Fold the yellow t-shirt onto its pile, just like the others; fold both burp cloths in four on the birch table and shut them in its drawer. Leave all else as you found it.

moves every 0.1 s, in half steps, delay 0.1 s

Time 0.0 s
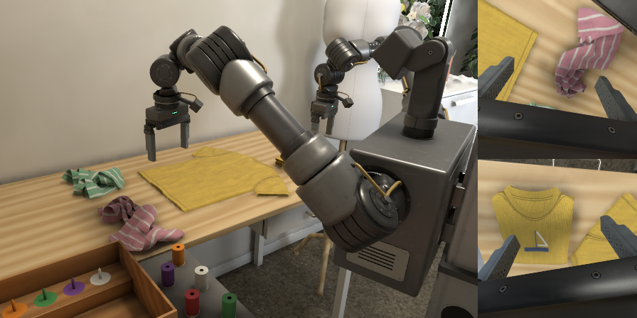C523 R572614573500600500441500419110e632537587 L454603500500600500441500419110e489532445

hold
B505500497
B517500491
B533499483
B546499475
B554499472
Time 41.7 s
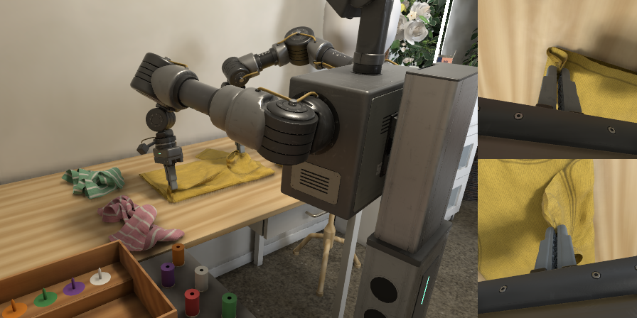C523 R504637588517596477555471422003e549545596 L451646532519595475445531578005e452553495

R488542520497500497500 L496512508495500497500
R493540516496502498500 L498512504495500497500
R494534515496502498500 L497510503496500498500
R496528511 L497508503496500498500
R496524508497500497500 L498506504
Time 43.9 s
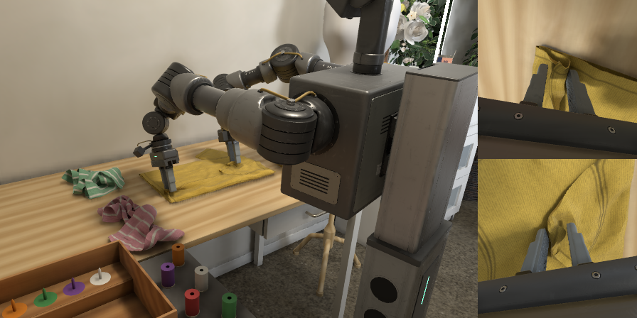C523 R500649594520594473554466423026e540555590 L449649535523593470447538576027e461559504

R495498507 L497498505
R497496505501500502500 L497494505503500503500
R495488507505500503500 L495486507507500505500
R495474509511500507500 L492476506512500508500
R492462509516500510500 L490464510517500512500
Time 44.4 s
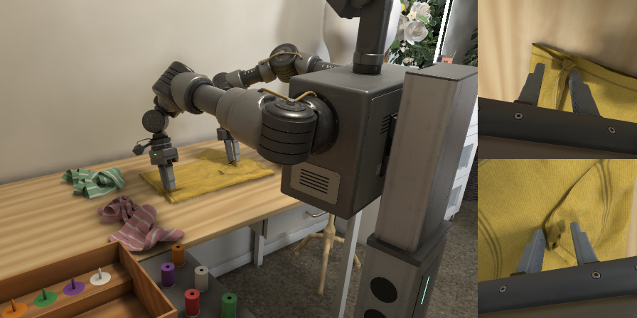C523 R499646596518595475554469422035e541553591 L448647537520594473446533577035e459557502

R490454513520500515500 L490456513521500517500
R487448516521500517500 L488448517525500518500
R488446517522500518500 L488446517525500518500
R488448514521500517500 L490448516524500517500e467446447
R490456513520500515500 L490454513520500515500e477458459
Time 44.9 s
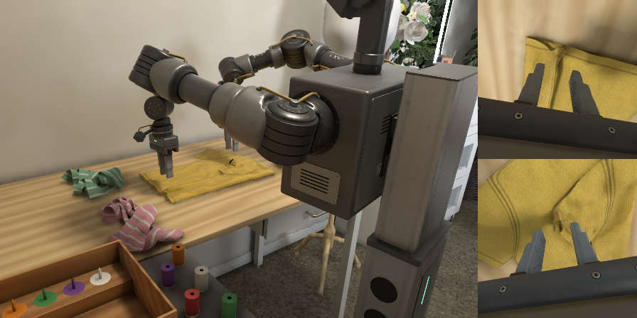C523 R496635600505600492557490418035e550542597 L445636540506599491443511581035e448544489

R490464510516500510500 L492464512517500512500e484468467
R493476508511500507500 L495476509512500508500
hold
R498496501501500502500 L498496501
hold
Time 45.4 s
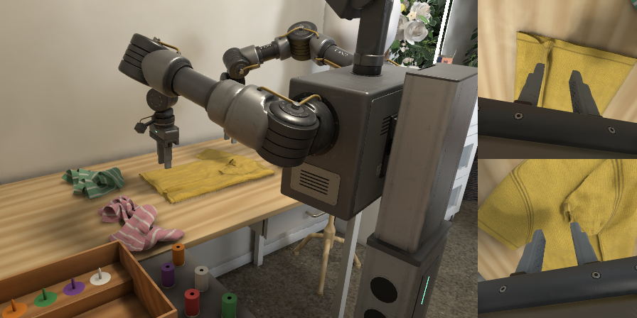C523 R495630601500600500557500418035e553538598 L444630542500600500442500582035e446540484

hold
B501500500
B508500500
B522500500
B535500499
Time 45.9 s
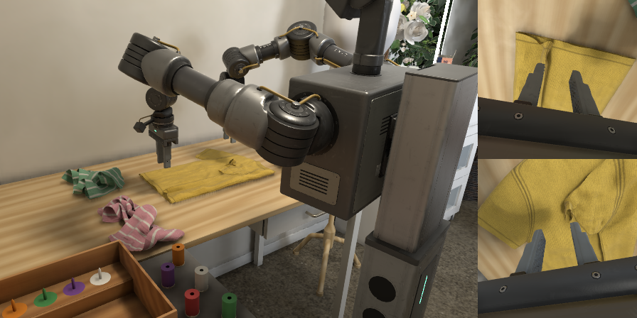C523 R492629602499600501558501419035e549537600 L441629543499600500442499581035e443540486

B538500497
R497506505 B531500497
B516500497
hold
hold
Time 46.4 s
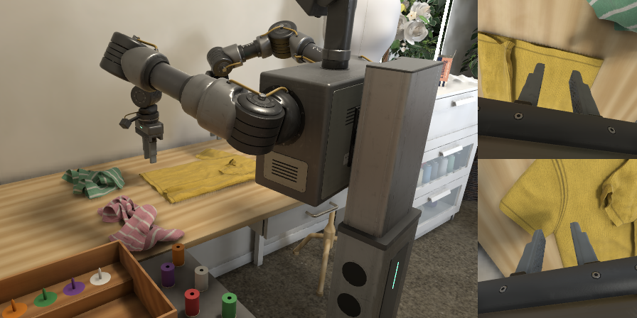C523 R481631614501600499557499418035e542537609 L430632555501600499443501582035e434539495

hold
hold
hold
hold
hold
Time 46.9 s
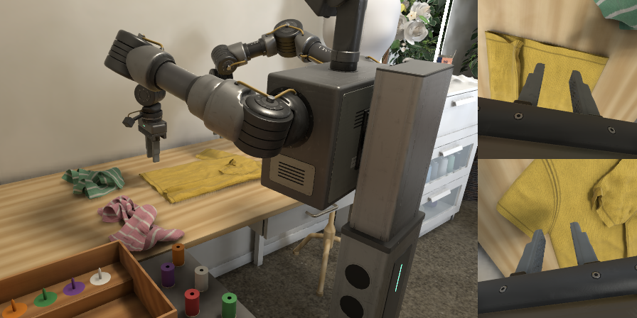C523 R483630612500600500558500418035e541538608 L431631553500600500442500582035e434540495

hold
hold
hold
hold
R495508509 L495508509
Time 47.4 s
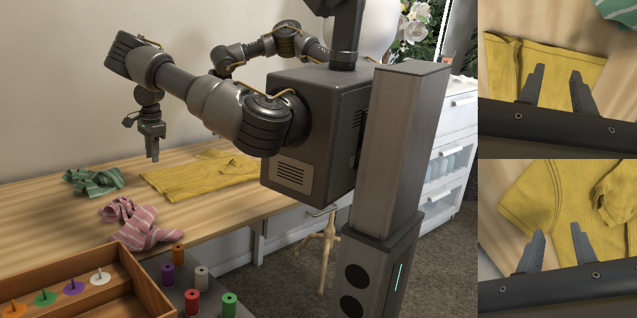C523 R483630612500600500558500418035e541537608 L432630553500600500442500582035e434540495

R494510515 L493510513
R493516523 L491514520
R489522532 L486520527
R484528538 L481526533
R483530542 L480530536
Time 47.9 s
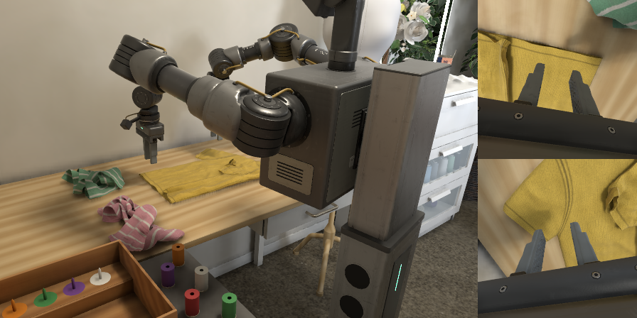C523 R480634618500600500558500418035e538542607 L429634558500600500442500582035e437544500

R483530542 L478528536
R484530544e474544487 L478530536
R484530544e469548481 L477528539
R484532544e466558476 L480530539500500500500
R486530540e464556468 L482528535
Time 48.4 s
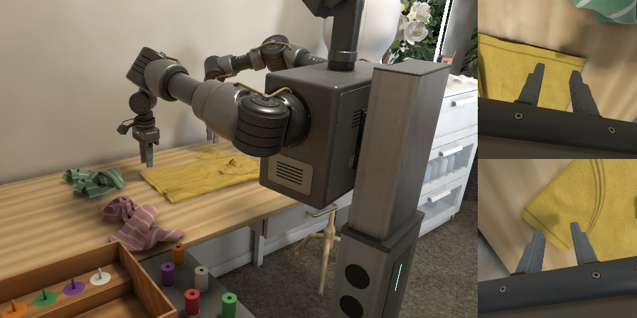C523 R476641628500600500558500418035e531552603 L423641567500600499442501582035e446553511

R486526534e462556466 L483524529
R490522529502500499500e466546463 L485520522
R490516523e471540467 L489516519
L493506513
R497502505 L498502507
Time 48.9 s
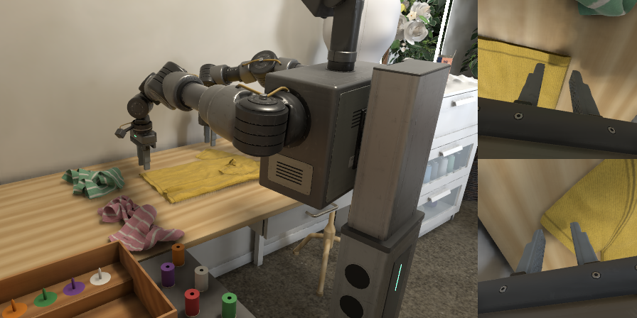C523 R473646634501600500558500418035e524563596 L420646572500600500442501582035e455562519

hold
R500500500
hold
R500500500 L499502498
R500504500 L499504498
R500508500 L502510499
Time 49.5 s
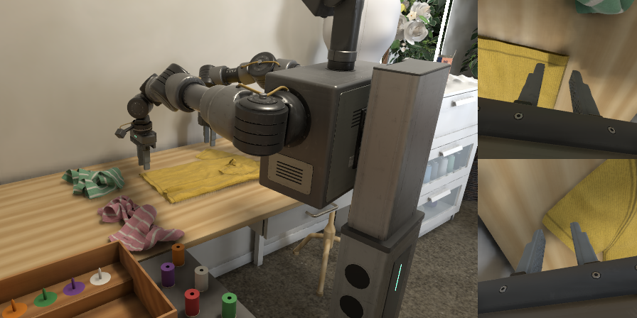C523 R473646635500600500558500418035e523563596 L420646572500600500442500582035e456563520

R500516500 L502516499
R501520502 L502522499
R501526502 L502524499
R501526502 L502526499
R500524503 L502524499
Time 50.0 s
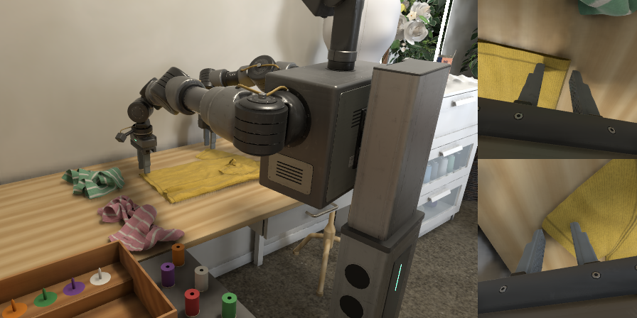C523 R474650635501600500558500418035e523567595 L421650572500600500442500582035e456566520

R501518502 L500520497
R501514502 L502514499
R500508503500500503500 L500508500503500500500
L500504500502500499497
hold
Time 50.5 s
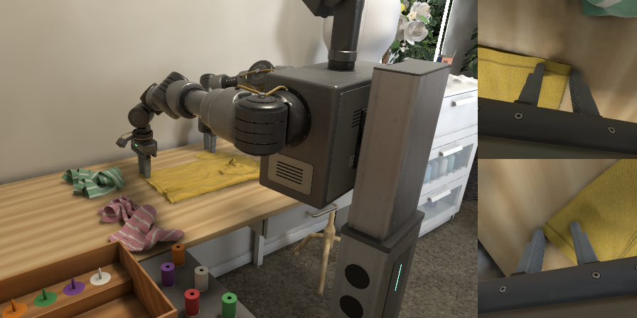C523 R474653635499600500557500418036e523570595 L421654572500600501442499582035e455568519

hold
hold
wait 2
R502506499502500499494 L500504500501502502496
R503506497502500499490 L502504499501502502490
L503504497500500500500
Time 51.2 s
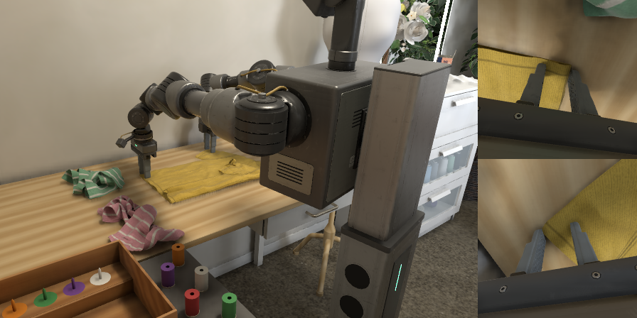C523 R474653635500600500557500418035e523569595 L421654571500600500443500582023e455567519

R503506497500500500490 L503504497500500500496
R503506497500500500494 L503506497
R503506497500500500492 L503504497500500500495
R503506497 L503504497
R503506497500500500495 L503506497500500500496
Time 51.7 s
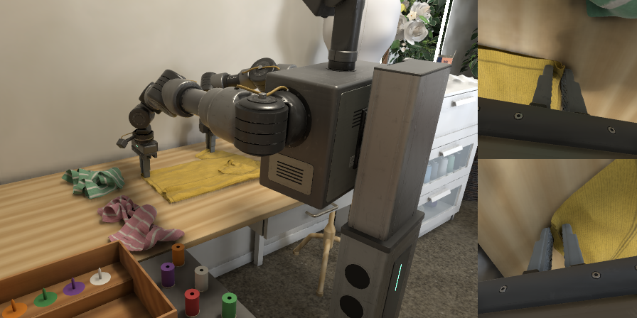C523 R475653634500600500557500418014e525568597 L422654571500600501443499582013e453566518

R503506495 L505504496
R503506495500500500497 L505504496500500500497
L503504495
R503506497 L502504496
R505506496 L502504496
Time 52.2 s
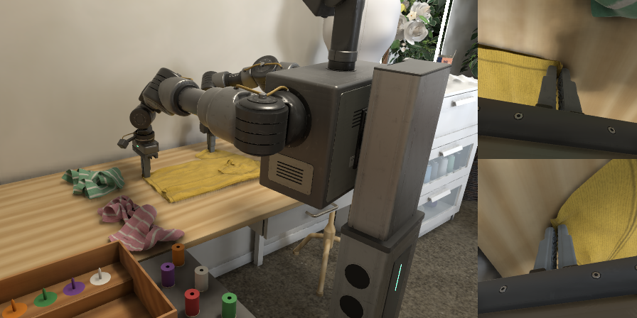C523 R475653633499600500557501418005e526566598 L422654570500600501443499582005e451565516

R505506493 L502504496
L503504497
hold
hold
hold
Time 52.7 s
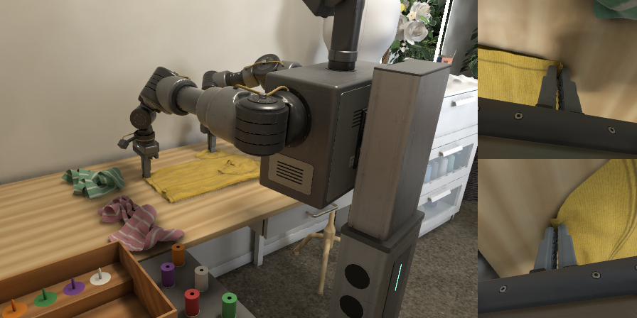C523 R476653633499600500557501418005e527565600 L423654569500600501443499582005e450564515

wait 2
R503498497 L502502499
R505490493501500502500 L503500497503500500500
R508478491503500503500 L502496496504500502500
R508468488505500503500 L503490495505500503500
R510462484505500503500 L505486493505500503500
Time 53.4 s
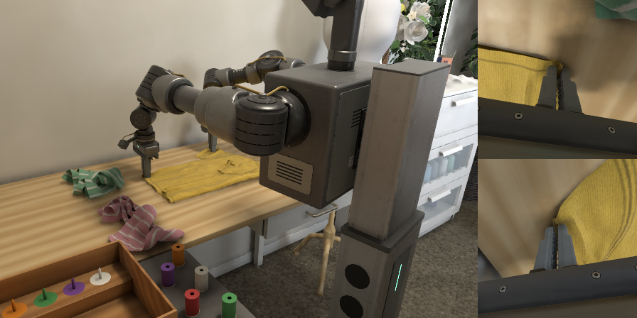C523 R477650631498600502557503418005e532560605 L423653569498600502443497582005e446562512

R513458482507500505500 L505484493507500505500
R515454478507500505500 L505484491508500507500
R519450472508500507500 L508482491508500507500
R522448467508500507500 L508480488509500505500
R525450464509500508500 L508480488509500505500
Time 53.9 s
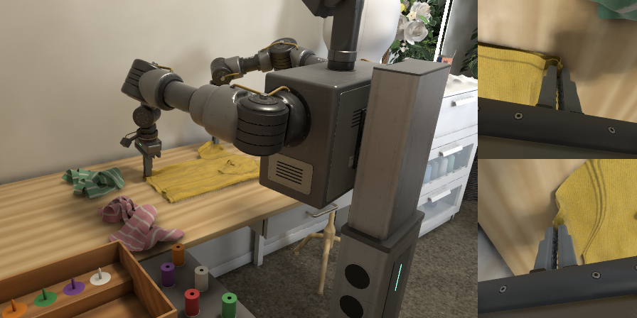C523 R481639626493599509557511419005e543550613 L425649567494599509443489581005e439556504

R529452459509500508500 L509482485511500507500
R532454454509500508500 L512482486511500507500
R536458448511500507500 L512482483512500508500
R539464446511500507500 L513484482512500508500
R539472443511500507500e522464502 L514488479512500508500
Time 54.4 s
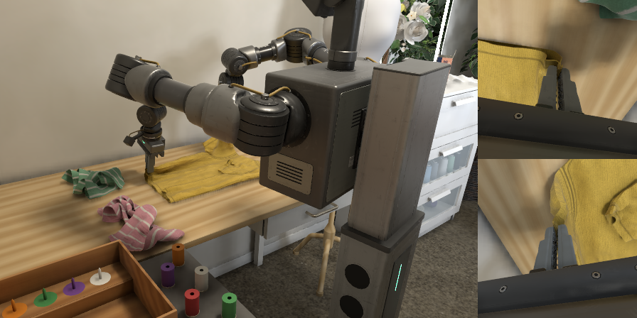C523 R489629615486597518556522420005e553542618 L427645563487598518444478580005e432552495

R541480442511500507500e517454496 L515490480511500507500
R541488439511500507500e507460492 L515494480511500507500
R541498439511500507500e499476493 L515496480512500508500
R541510442509500508500e491492492 L512500480512500508500
R539518446509500508500e478486482 L513504482510500510500
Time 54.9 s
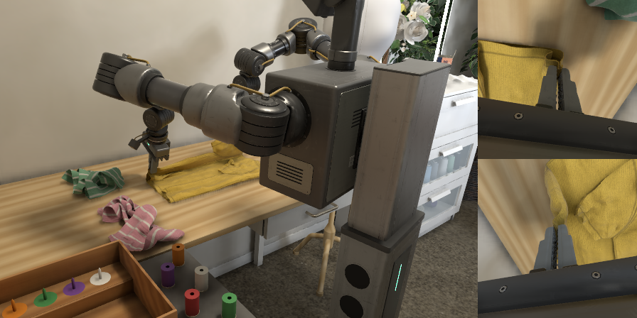C523 R498626601480594526554533423004e555535616 L431643558480594527446467577005e427551487

R537524447511500507500e463482473 L512508483509500508500
R534530450511500507500e452492469 L513510484511500507500
R532536454511500507500 L510510484511500507500
R527540460511500507500 L509510485511500507500
R524542466508500507500e437518456 L508512488509500508500
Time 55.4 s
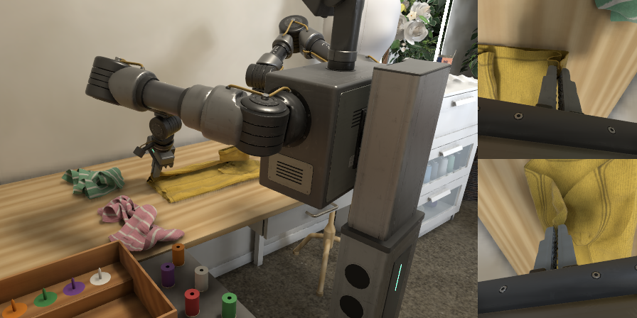C523 R506634590474590535551543426004e544535610 L433645555474590535448457574005e425553484

R522542470508500507500e433512449 L510514490508500507500
R517540473507500505500e436516449 L508514491508500507500
R515538478508500504500e440530454 L505512491507500505500
R513534482505500503500e450536460 L503510495507500505500
R512532486505500503500e453528458 L503510495505500503500
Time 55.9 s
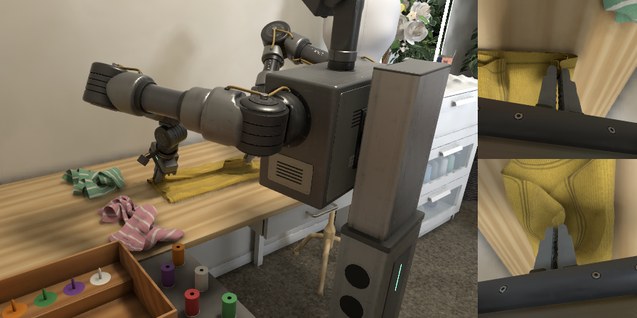C523 R510643584470587540549550429004e530540599 L435648553470587540451450571005e424556482

R510526490505500503500e457516455 L503508497505500503500
R505522491e463510458 L503508497
R502512493 L502504499504500502500
L500502500501500502500
L500500500
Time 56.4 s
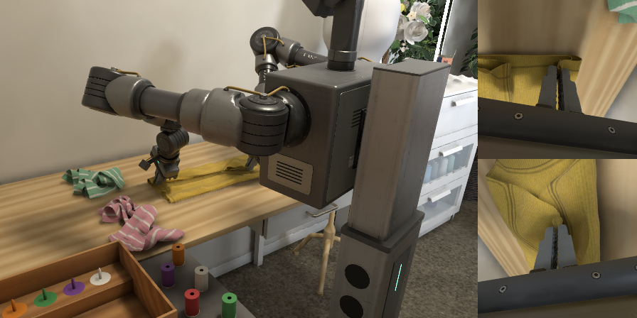C523 R512648582468585542548553430004e523543592 L435650552468585543451447569005e423558481

hold
R500498500501500502500
hold
hold
hold
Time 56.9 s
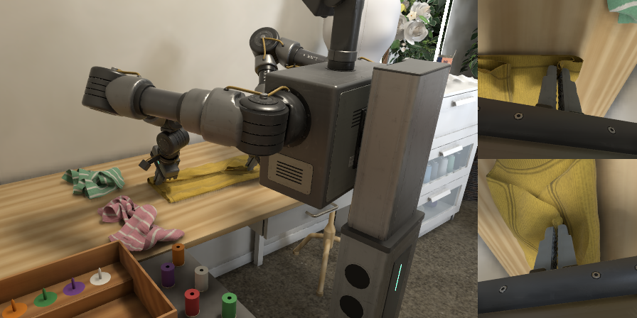C523 R512647582468585542548553430004e522543591 L435650552468585542452447570005e423558481

hold
R503500497500500500505 L503498497500500500504
R505500496500500500513 L503498495500500500513
R505500493 L505498493
R505498493500500500514 L505500493500500500508
R505498493 L505498493
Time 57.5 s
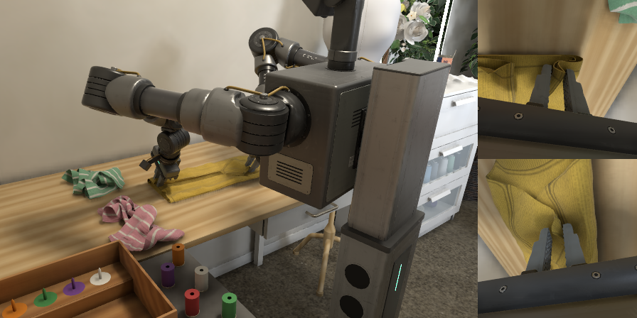C523 R513647581468585542548553430026e521543589 L436650551468585542452447570026e423557481

R506498495500500500509 L505498493500500500509
R505500493 L505498493
R505498493 L505498493
R503490495497498497500 L502490496497500497500
R503478497494494492500 L500478497493500495500
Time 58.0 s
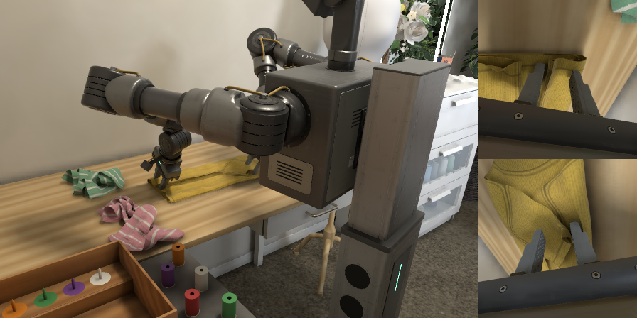C523 R514647579468585542549553430035e520542588 L437649550469585542451448570035e423557481

R503462497490490488500 L502462499488500492500
R506452498487488484500 L504452499484500490500e508446504
R505444496486486483500 L503444497482500487500
R505442493485484481500 L502442496482500487500
R502442493485484481500 L502442496482500487500
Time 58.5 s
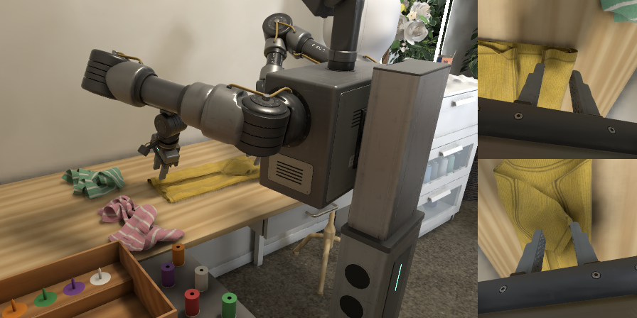C523 R515636579476592531561539431035e536529600 L437638549477592532447461575035e425546481

R502446493486486483500 L502446496482500487500
R502456496489488486500 L503456497486500488500
R502468496491492489500 L502468499488500492500
R502482499495496494500 L500482500
R502492499497498497500
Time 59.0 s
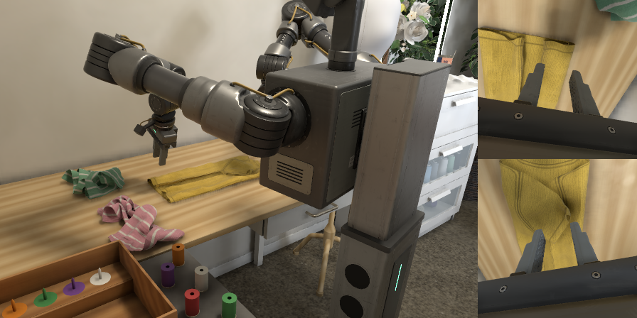C523 R515626578484596521571526434035e547521605 L438628549484597521445474579035e427538482

hold
hold
B500500501
B500500511
B500500527
R496500498 L497500497 B500500540
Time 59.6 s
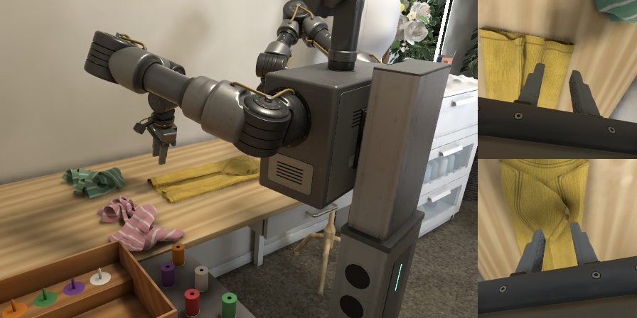C523 R514626577484597520572526436035e544521605 L437628547484597520443474578035e427538478

B500500539
B500500526
hold
R507500505e501492494 L505498506
Re501492494
